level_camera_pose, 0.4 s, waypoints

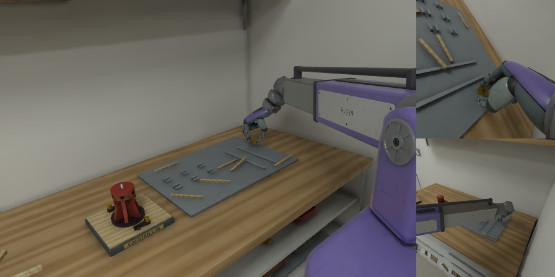R 145 446 1070, 0 100 0, -93 0 36, 20, tips 15 29 122, 24 64 123, 7 64 122, -8 29 65, -17 31 57. Base. Camera 498, -3 37 93, 100 7 0
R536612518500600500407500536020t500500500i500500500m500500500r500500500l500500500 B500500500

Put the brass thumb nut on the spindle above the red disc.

R517607503500600499403500523005t501513496i499494498m500495498r500500497l500500499
